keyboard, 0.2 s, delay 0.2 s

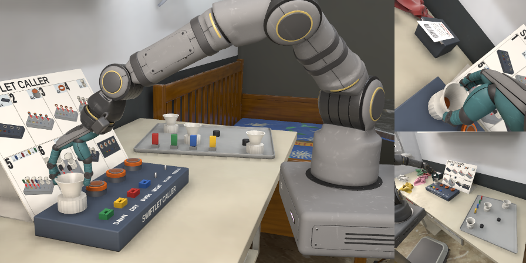R -236 294 783, 2 100 -1, -97 2 23, 47, tips 14 10 105, 20 71 106, 5 69 105. Base. Camera 395, 0 24 97, 100 -1 0

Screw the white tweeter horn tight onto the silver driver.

> w1 e16 x13
